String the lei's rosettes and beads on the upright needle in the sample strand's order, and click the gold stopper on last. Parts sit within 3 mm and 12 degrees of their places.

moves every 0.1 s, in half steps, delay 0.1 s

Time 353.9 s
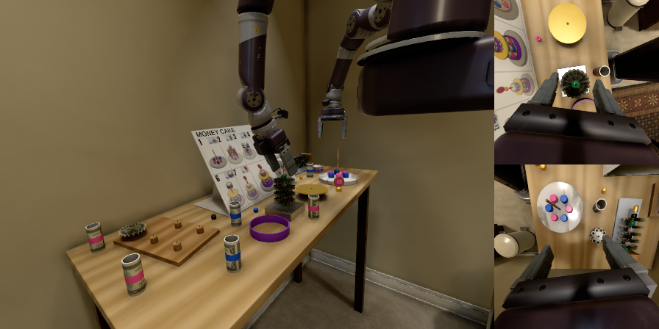C512 R591528507487597479415500552094e604423470 L519538410537590523552500415066e510421381

L441456474500470500500
L425476471500466500500
L418494473500464500500
L415506473500462500500
L415516473500462500500
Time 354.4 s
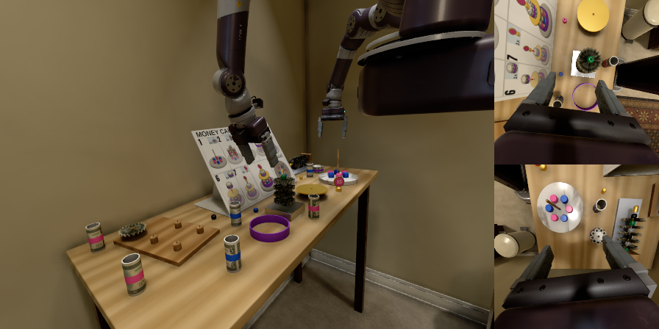C512 R591528507487597479415500552094e604423470 L500531404529590533575500434076e503413370

L414520472500462500500
L417522472499464502500
L415522470499464502500
L415522473499462502500
L415522473500462503500
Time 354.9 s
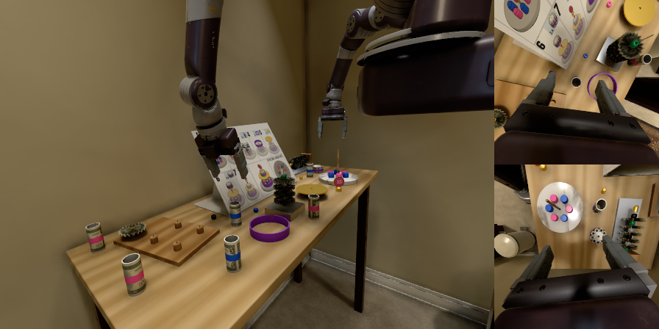C512 R591528507487597480415500552094e604423470 L478536397517590540593499463076e492419361

L414522472500462503500
L414520472500462500500
L414520472500462500500
L415522470499462502500
L414522469500462503500
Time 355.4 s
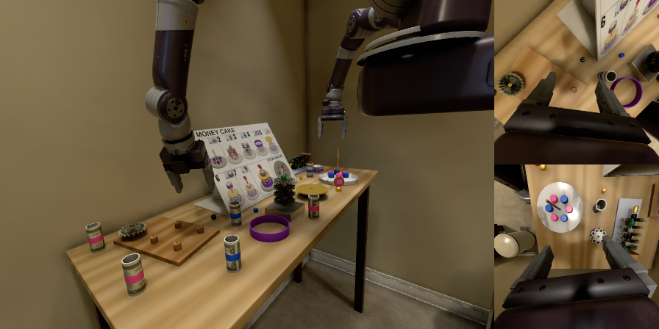C512 R591528507487597480415500552094e604423470 L455542390502590544600499497076e483427354

L412522471500462503500
L414522472499462502500
L417522472499462502500
L420520471500464503500
L425518474500466503500
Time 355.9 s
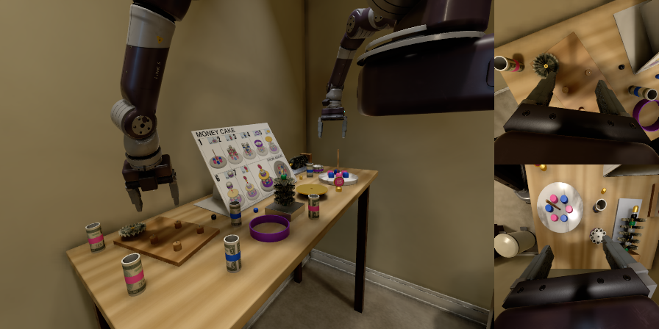C512 R591528507487597480415500552094e604423470 L432549382487590542595499531076e476437348

L437514478499472502500
L449512483499478502500
L463508487500484503500
L478504492500490503500
L491500495
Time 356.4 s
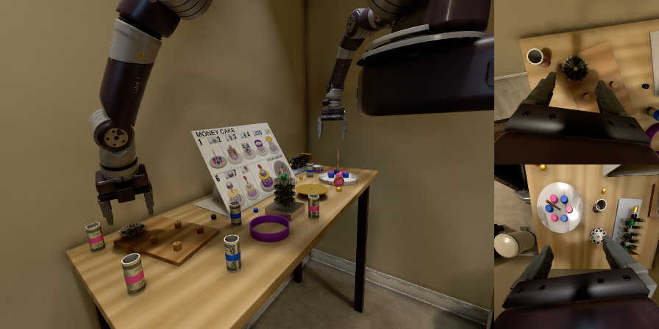C512 R591528507487597480415500552094e604423470 L418552377478590538587500550076e473445345

hold
hold
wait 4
L503498500
hold
hold
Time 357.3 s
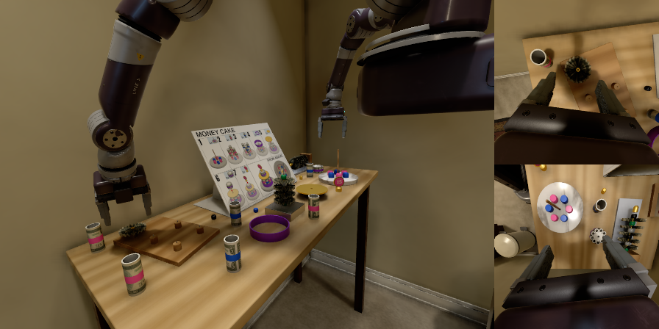C512 R591528507487597480415500552094e604423470 L417552377478590538586500551076e473446345

hold
L496506507
L493516518
L488530527
L484540531
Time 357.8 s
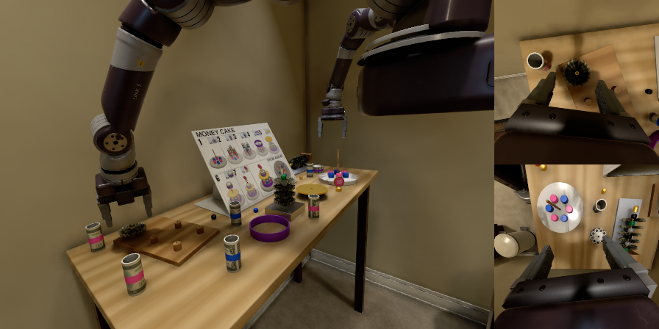C512 R591528507487597480415500552094e604423470 L416555380478590538586500551076e473448346

L491544524500498500500
L497540510
L499530502
L501518498
L501508498
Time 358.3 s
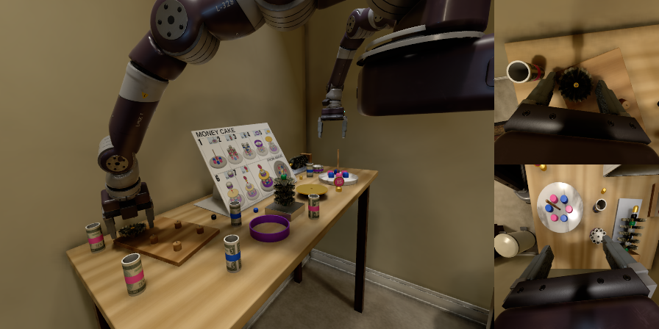C512 R591528507487597480415500552094e604423470 L414565384478590537586500551076e473462349

hold
hold
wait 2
L501498498500500500487
hold
hold
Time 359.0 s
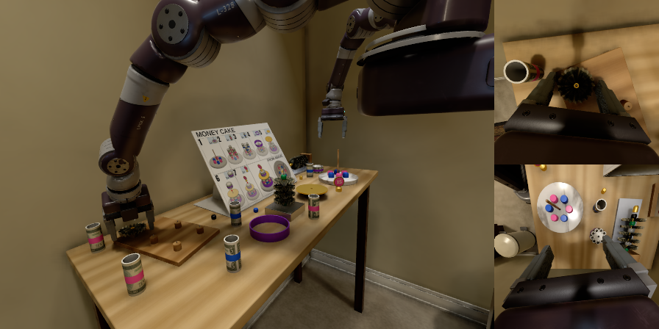C512 R591528507487597480415500552094e604423470 L414566384478590537586500551071e473463349

L501498498500500500496
hold
hold
L503480497
L504462498500502500500
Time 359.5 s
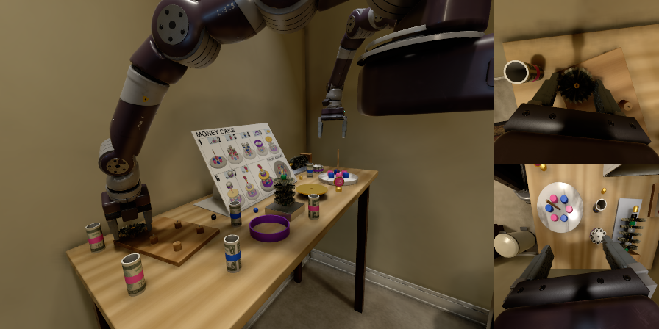C512 R591528507487597480415500552094e604423470 L414566384478590537586500551065e473463349

L513448506500512500500
L528440516500522500500
L548442527501530498500
L563454537501536498500
L569462542501538498500
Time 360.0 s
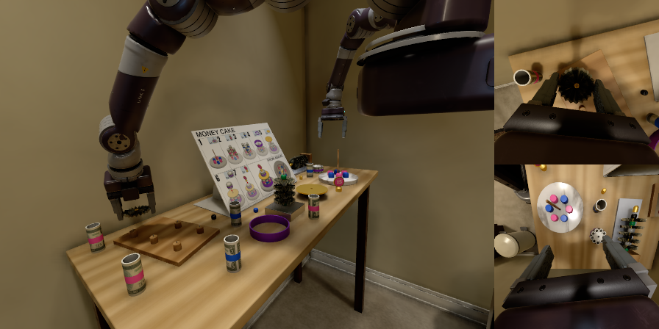C512 R591528507487597480415500552094e604423470 L419553388482590540592501539065e474449351

L573468543500538497500
L577472539500538497500
L581474534501540498500
L583476528501540498500
L586476523501538498500
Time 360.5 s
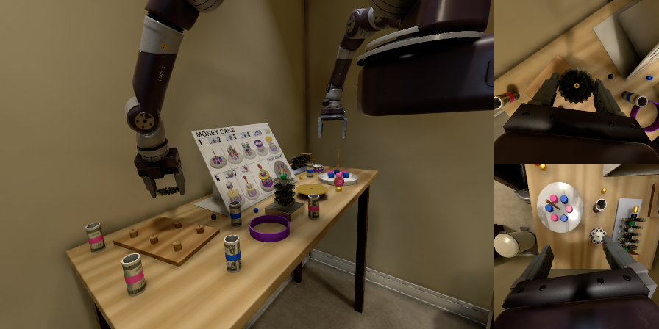C512 R591528507487597480415500552094e604423470 L438545399497590543600500505065e479437357

L587478518501538498500
L588478514501538498500
L589480509500538497500
L589480507498538499500
L589480507500538500500
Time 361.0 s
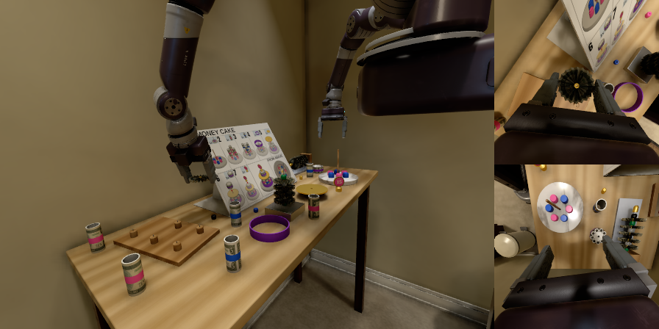C512 R591528507487597479415500552094e604423470 L461539404512590542596500471065e485428362

L590480505501540498500
L590482502500540497500
L588482501500538497500
L587482500501538498500
L588480498501538498500
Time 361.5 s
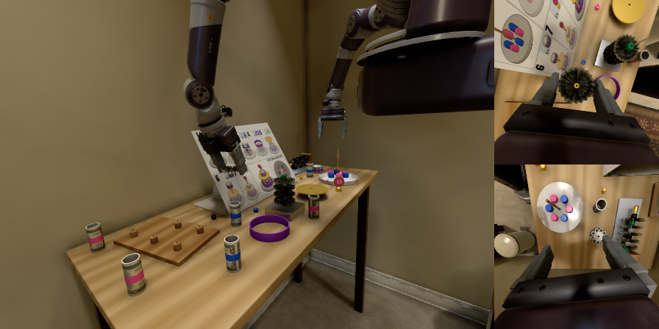C512 R591528507487597479415500552094e604423470 L484535406526590535580500440065e494420367

L583482497501536498500
L576484496498534499500
L564486496498528499500
L551490496501522498500
L535494496501516498500
